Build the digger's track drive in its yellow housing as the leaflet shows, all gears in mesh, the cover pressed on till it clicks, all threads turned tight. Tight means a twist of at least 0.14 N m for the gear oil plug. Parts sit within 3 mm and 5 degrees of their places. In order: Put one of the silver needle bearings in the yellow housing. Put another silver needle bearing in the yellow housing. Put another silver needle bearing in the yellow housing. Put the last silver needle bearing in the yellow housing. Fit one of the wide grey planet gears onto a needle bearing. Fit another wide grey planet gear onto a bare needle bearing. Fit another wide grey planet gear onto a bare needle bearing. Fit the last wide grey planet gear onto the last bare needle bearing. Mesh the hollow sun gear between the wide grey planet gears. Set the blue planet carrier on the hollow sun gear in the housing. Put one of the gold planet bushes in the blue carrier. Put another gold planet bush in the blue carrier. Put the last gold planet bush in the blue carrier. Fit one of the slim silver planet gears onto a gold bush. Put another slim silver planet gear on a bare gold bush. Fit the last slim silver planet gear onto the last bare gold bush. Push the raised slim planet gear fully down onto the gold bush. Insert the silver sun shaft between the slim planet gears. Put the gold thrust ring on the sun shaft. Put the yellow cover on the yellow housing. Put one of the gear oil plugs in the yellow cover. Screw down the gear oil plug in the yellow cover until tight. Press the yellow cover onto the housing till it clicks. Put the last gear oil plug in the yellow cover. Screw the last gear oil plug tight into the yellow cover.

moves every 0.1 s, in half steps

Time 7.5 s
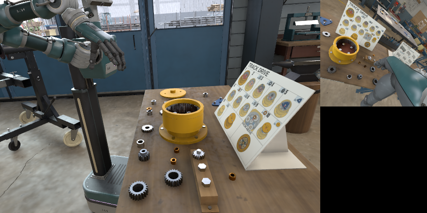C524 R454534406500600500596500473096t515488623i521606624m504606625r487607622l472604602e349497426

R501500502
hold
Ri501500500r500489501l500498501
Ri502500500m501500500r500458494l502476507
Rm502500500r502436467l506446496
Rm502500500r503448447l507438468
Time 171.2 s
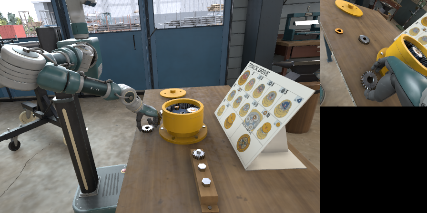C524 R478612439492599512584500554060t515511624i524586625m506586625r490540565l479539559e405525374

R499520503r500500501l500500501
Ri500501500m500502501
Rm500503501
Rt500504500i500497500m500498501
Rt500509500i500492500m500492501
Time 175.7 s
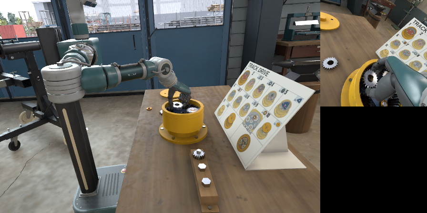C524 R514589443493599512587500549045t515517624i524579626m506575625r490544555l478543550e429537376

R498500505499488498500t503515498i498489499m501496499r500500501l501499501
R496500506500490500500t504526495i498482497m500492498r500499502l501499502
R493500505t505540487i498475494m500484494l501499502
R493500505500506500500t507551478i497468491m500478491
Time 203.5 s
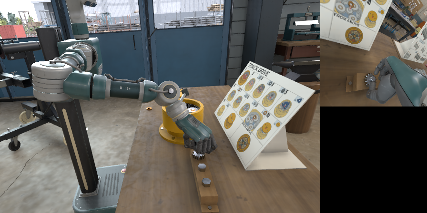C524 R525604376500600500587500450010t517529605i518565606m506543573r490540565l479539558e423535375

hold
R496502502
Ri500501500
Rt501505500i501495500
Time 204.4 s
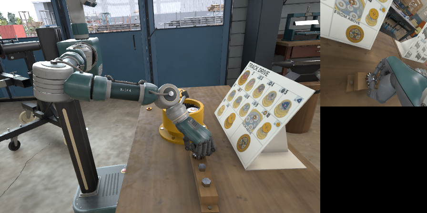C524 R525606376500600500587500450009t518531606i518566607m506543574r490540566l478539559e423535375

Rt500502500
Rt500503500
Rt500503500
hold
Rt500499500
Rt501508495i502490495m500500499r500500499l501500499
Rt502518489i503480489m500500497r500500497l501500497
Rt504525483i505476484
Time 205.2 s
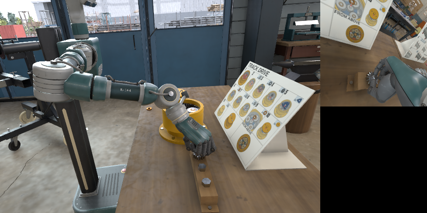C524 R525606376500600500587500450001t518536605i521561605m506543573r490540565l479539558e423535375

Rt503523485i502480487m500500497r500500497
Rt504524484i499479487m500500497r500500497l501500497
R498484501t504525483i503478486m500500497
R500460500i504477485m500500497r499500497
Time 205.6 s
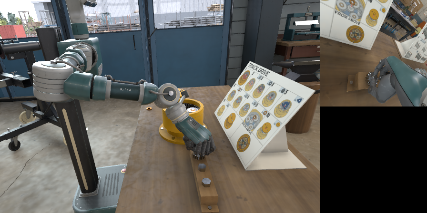C524 R525605377500600500587500450000t518537606i519561607m506543569r491540561l480539555e423535375

R499428503500502500500t504524481i505477483m500500497r499500497l500500498
R498402510
R494394527500504500500i505477482m500500497r500501497l500501498
R489400551500506500500
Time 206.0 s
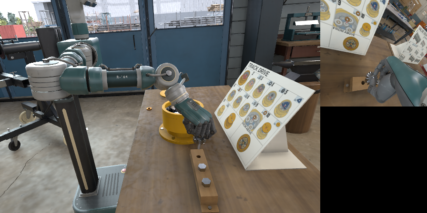C524 R525588378500600500586500448000t519537607i518561608m506544566r490540558l479539553e421534374

R486418574499508498500
R484438594497508499500m500501498r500501499l500501499
R486458607497510499500
R484474614500510500500
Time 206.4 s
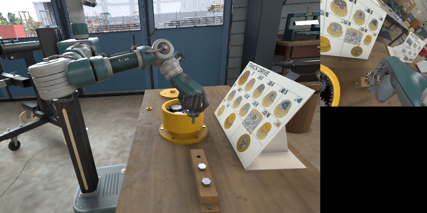C524 R522574396502600499582498443000t519537607i518561608m506544563r490541557l479541551e425534375

R484488614500510500500t502523481r500501499l500501500
R483496615498510501500
R484504614497510499500
R484512614497508499500
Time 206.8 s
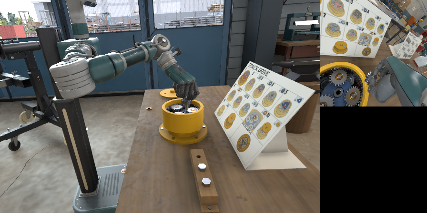C524 R519573419503600498578497437001t519537606i518561608m506545563r490542556l478542551e438535379

R486522593500506500500e563498525
R489530564500504500500e541496519
R493526534e519500509
hold
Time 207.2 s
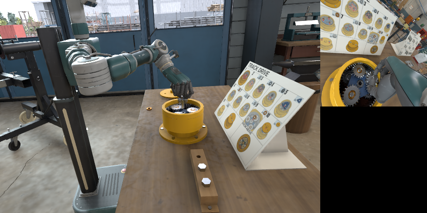C524 R518579433503600498576496435001t519537606i518561608m506545563r490542556l478542551e448535383

hold
hold
R500506504501504502500
R500514509501508502500
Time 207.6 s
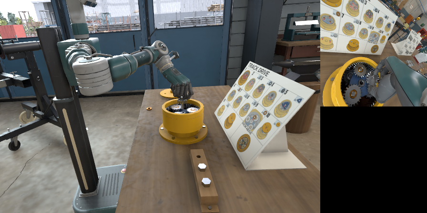C524 R517580434502600498575497434001t519537606i518561608m506545563r490542556l478542551e448535383

R500518509503510501500
R499516507503510501500
R498514505
R497512503
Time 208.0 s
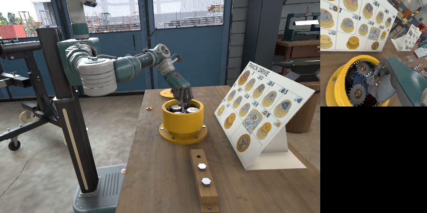C524 R518584435501600500571499429001t519537606i518561608m506545563r490542556l478542551e451537385

R498510501
R498508501
hold
R499500503
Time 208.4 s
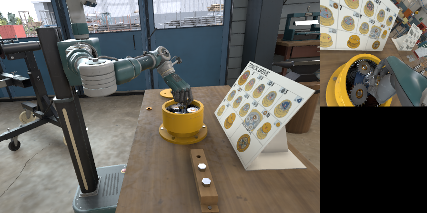C524 R518586435501600500571499429001t519537606i518561608m506545563r490542556l478542551e451537385

hold
hold
R496504502t501523481i505476481m500501500r499501500
R496510502
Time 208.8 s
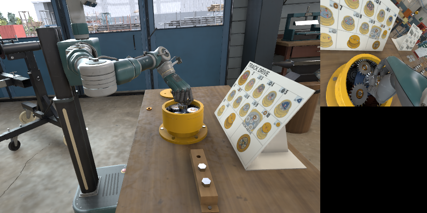C524 R518586435501600500571499429001t519537606i518561607m506545563r490542556l478542551e451537385

R498514501
R499514503
R497514503
R496512502
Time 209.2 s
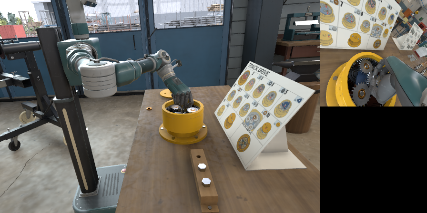C524 R518590435501600500571499429001t517537606i519561607m506545563r490543556l478542551e451538385

R496510502
hold
hold
hold
R497500503
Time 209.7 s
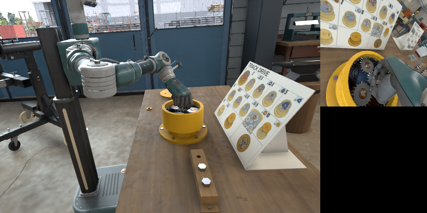C524 R518591435501600500571499430001t517537606i519561607m506545563r490543556l478542551e451539385

R497502503t503518487i503481487
Rt501507496i501493496
Rt500499500i500501500
Rt500498500
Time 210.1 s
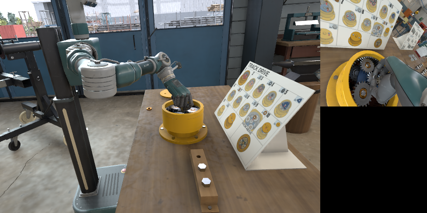C524 R518592435501600500571499430002t517537606i519562607m506545563r490543556l478542551e451539385

R498498501t500497500i500502500
Rt500497500i500503500
Rt500493500i499506500m500499502r500499501l500499501
Rt500492501i499504500m500499505r500500503l500500503
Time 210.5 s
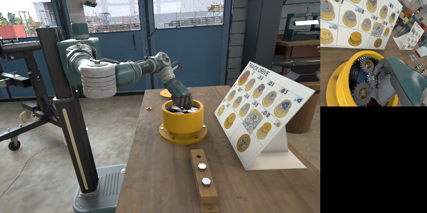C524 R518592435501600500571499430007t517533606i519565607m506545563r490543556l478542551e451539385

Ri499502500m500500506r500498506l500499504
Rt500497500i499500500m500500506r500499503
Rm500500506r501497504l501498504
Rm500499505r501498503
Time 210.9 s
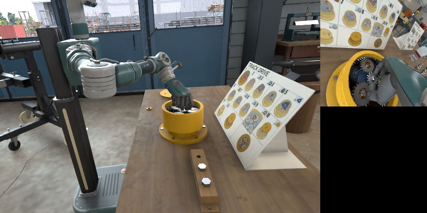C524 R518592435501600500571499430014t517527606i518567607m506544571r490541561l478540556e451539385

Rl501499503
Rr500500502
R497494503m500500501l500500502
R497474503499496498500r499501501
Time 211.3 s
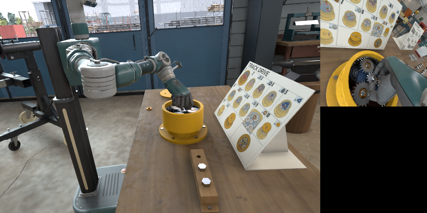C524 R518591435501600500571499430014t517527606i517567607m506544574r490539565l479539559e451539385

R498452505499490498500t500497500i500503500r500501501
R497442514500480500500t499491501i499508500
R499442529501468502500t498489501i498510500r500500501
R500454544500462500500t499492501
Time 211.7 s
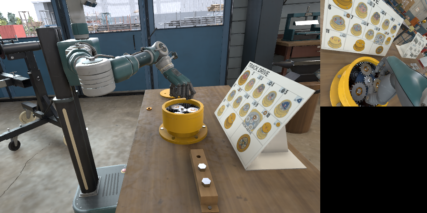C524 R518579439501600500582499443027t516518607i516576608m506544574r490540566l478539560e450536384

R499468553500462500500t500497500
R494484557500462500500i500501500e508490503
R492492556500462500500
R489498555500462500500
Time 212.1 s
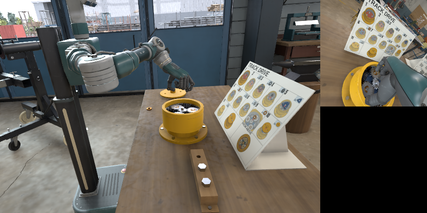C524 R517576450501600500595499467029t516516607i516578608m506544574r490540566l478539560e452534385

R487504554500462500500
R484508553500462500500
R482510549500462500500
R481512547503462501500
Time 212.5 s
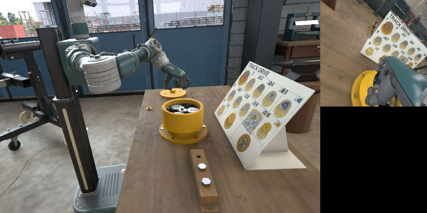C524 R514578461501600500600499495029t516516607i516578608m506544574r490540566l478539560e453535386

R479514546503462501500
R478514545500462500500
R477516543500462500500
R476518541500462500500
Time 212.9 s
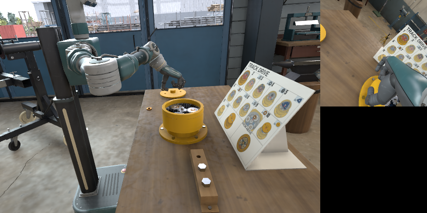C524 R510582470501600500598499522029t516516607i516578608m506544574r490540566l478539560e454537387

R474520540500462500500e496500495
R473520538500462500500
R472520536500462500500
R470522535501462502500
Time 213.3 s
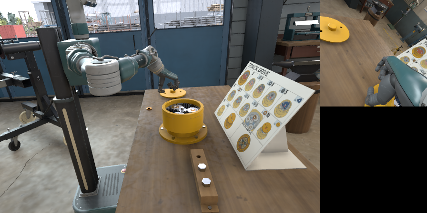C524 R504586477501600500588499548029t516516607i516578608m506544574r490540566l478539560e454537387

R467524534501462502500
R467524534500462500500
R466524532500462500500
R465524530500462500500
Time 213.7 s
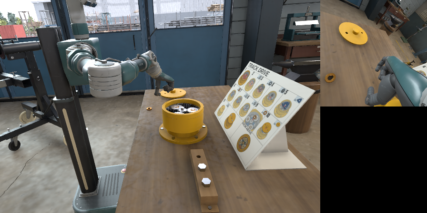C524 R498591484500600500571500570029t516516607i516578608m506544574r490540566l478539560e455539387

R465526529500462500500
R463530529501462502500
R462530528501462502500
R459532527500462500500e506506504
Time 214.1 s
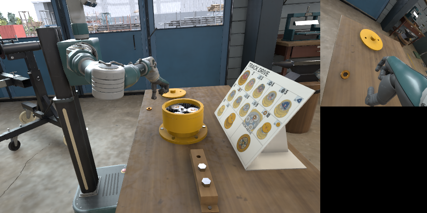C524 R490597489500600500549500587029t516516607i516578608m506544574r490540566l478539560e456542389

R456534524500462500500e507506506
R455536522500462500500e507510506
R457540521500462500500e510512507
R462542517500466500500e508516509
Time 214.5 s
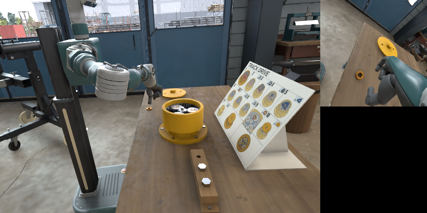C524 R481605494500600500524500597029t516516607i516578608m506544574r490540566l478539560e459544390

R470542511501470502500e506516508
R481528506501482502500
hold
hold
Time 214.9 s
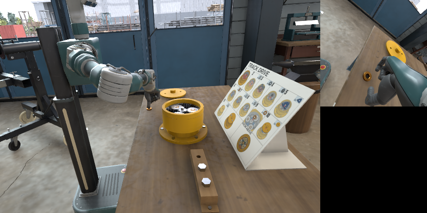C524 R478610495500600500513500599029t516516607i516578608m506544574r490540566l478539560e460546392

hold
R497510508t500501499i500498500
R493522514
R489530516
R489530514
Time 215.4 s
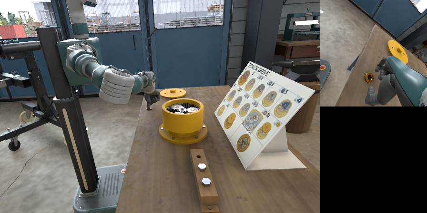C524 R477614497499600500514500599027t516517606i516576608m506544574r490540566l478539560e461548393

R493526510499500498500
R495522504
R496512502
hold
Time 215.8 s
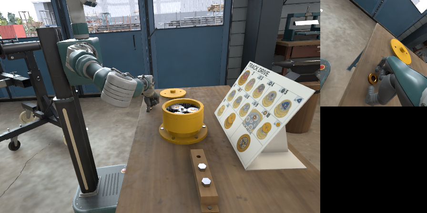C524 R477618498500600501514499599027t516518606i516575607m506544574r490540566l478539560e462551395

Ri500501501
Rt500502500i500498501
Rt501508500i501492501
Rt501512500i501489501
Rt500502500i500499500
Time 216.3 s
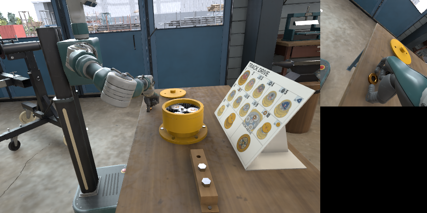C524 R476618498500600501514499599017t517524606i517569607m506544574r490540566l478539560e462551394

R497504499t500503499i500498499m500500498r500501498l501500498
Rt501504498i501496498m500500497r500500497
R498500501t501506498i501494498m500500497l501500497
R498478501500504500500t501507498i501493499m500500497r500500497
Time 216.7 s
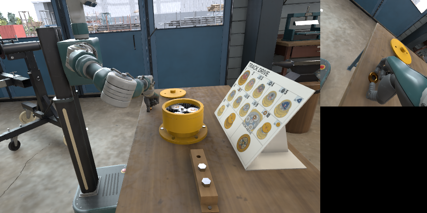C524 R476618498500600500514500599014t517527605i518568606m506544572r490540564l479539558e462551394

R501452497500508500500i501493499m500500497r500500497l501500497
R510428483500518500500t500507498m500500497r500500497
R519414468500526500500t500508498i501492498m500500497r500500497l500500498
R529416452500532500500i501492497m500500497r500500497l500500498
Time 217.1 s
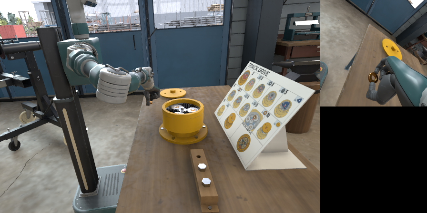C524 R479605494500600500525500597013t517527606i517567607m506544568r490540560l479539555e458545390

R538424442500536500500m500500497l500500498
R543436433500536500500
R544446431500536500500t501509497m500500497r500501498l500501498
R546454430500536500500
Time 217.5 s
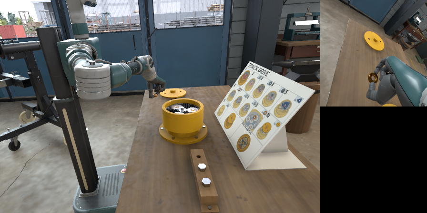C524 R488591480500600501549499587013t517527606i517567607m506544565r491540558l479540553e446538382

R547460427498538501500
R549466426498538501500m500501499r499502499l500501499
R550470424500538500500
R551472423500536500500
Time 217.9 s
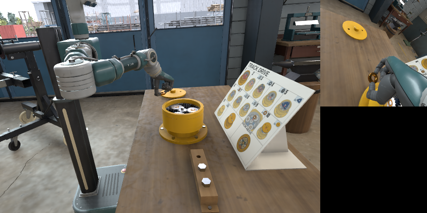C524 R499584464500600501571500571014t517527607i517567607m506545563r490542556l478541551e436535378

R552476418499536498500
R553482418499536498500
R554490415500536500500
R555500417498534501500
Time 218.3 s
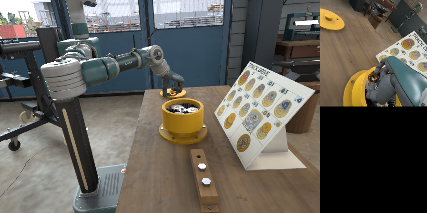C524 R510581446500600501587500550014t517527607i517567607m506545563r490542556l478541551e430534376

R551512423498530501500
R534526448499522498500
R517536473499514498500
R505526491
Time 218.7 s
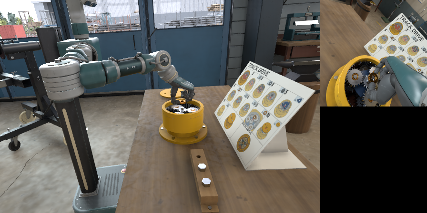C524 R518586434500600501594500535014t517527607i517567607m506545563r490542556l478541551e429535376

hold
hold
hold
R495502502
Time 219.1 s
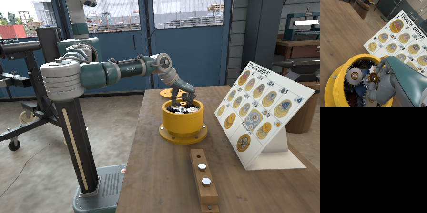C524 R519587434500600500594500534014t517527607i517567607m506545563r490542556l478541551e429535376

R492508501
R494512501
R496512502
R499512503
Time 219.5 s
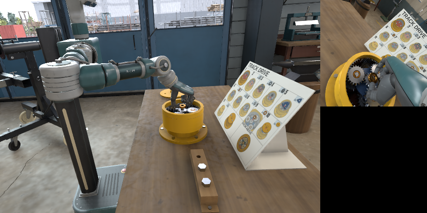C524 R518590434500600500594500534014t517527607i517567607m506545563r490542556l478541551e429535376

R499512503500502500500
hold
hold
hold
R496500502
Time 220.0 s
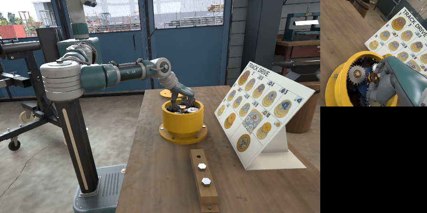C524 R518591434500600501594500534014t517527607i517567607m506545563r490542556l478541551e429535376

R496502502t500506498i501493498r500501500
Rt500502499i500498499
Rt500499500i500501500r500499500
Rt500498500r500499500
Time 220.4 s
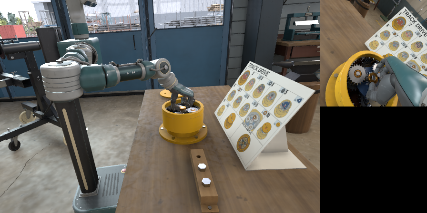C524 R518591434500600501594500534015t517527607i517568608m506545563r490543556l478541551e429535376

Rt500498500i500502500
Rt500497500i500503500m500500501
Rt499494500i499505500m500499505r500498503l501498502
Ri499504500m500498507r500499506l500498505
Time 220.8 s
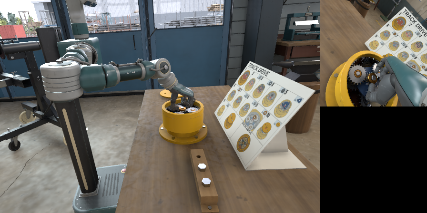C524 R518591434500600501594500534020t517523607i517571608m506545564r490541557l478541551e429535376

Rm500498508l500499504
Rt500499500m500500506r500500503l500500503
Ri500501500m500501504r500500502l500501503
Rm500501503r500500502
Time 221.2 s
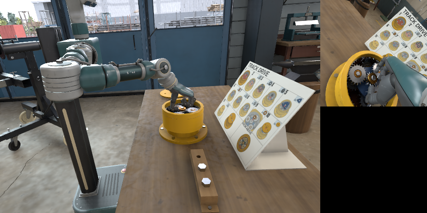C524 R518591434500600501594500534024t516519607i516574608m506543573r490540562l478539556e429535376

R499498503r500500502l500500503
Rr500500502
R499494503r500500502
R496472502r500500502l501500501
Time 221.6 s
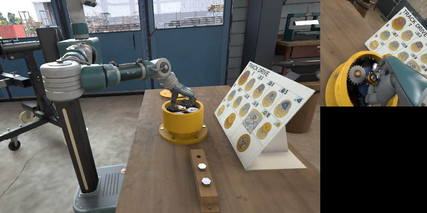C524 R518591434500600501594500534024t516519607i516574608m506544574r490540565l478539559e429535376

R496446502
R496430502
R497432503
R497458503
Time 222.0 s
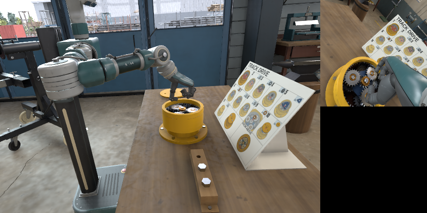C524 R518579434500600500594500533024t516519607i516574608m506544574r490540566l479540560e429534376

R499484503
R498498501
hold
hold
hold
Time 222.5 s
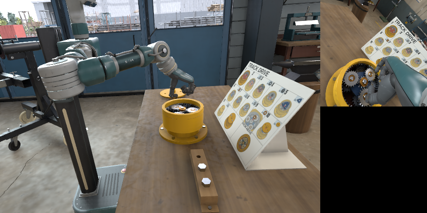C524 R518577434500600500594500533024t516519607i516574608m506544574r490540566l479540560e429534376

Rt500500501i500501502m500500501
Rt501496508i500507510m499501511
Rt501485516i501519517m499514535
Rt500474516i503527514m499536547
Rt499474509i506522506m501557538
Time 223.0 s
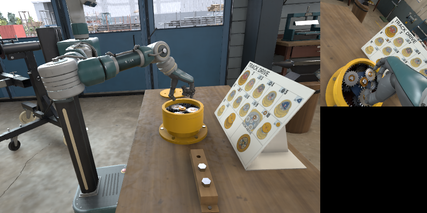C524 R518577434500600500594500533054t517505623i517595625m505555609r490540566l479540560e429534376

Rt499483501m501545517
Rt499493498i505503499m501530502
hold
hold
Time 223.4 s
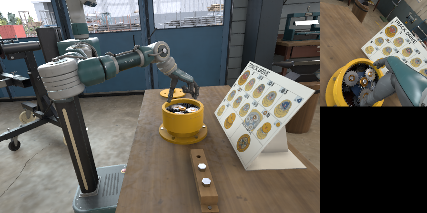C524 R518577434500600500594500533096t516489623i523603625m506604625r490540566l479540560e429534376

R498500529500494500500t499506501i500496500m500492500
R497504558500490500500t499512501i500491500m500488500
R497508589500484500500t499516501i500492499m500488500
R496510606499480498500t500513500m500488500
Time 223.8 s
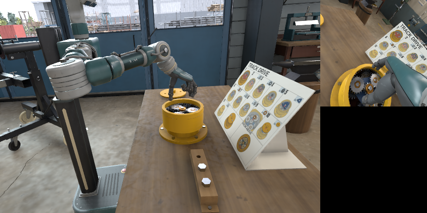C524 R518578444500600501592500540079t515500624i523593626m506594625r490540566l479540560e435535378

R497512617499476498500t500511500i500494499m500489500
R495512618500476500500t500506500m500495500
R496512615500474500500i500494500m500496500e577510541
R496512615500474500500i500499500m501500500
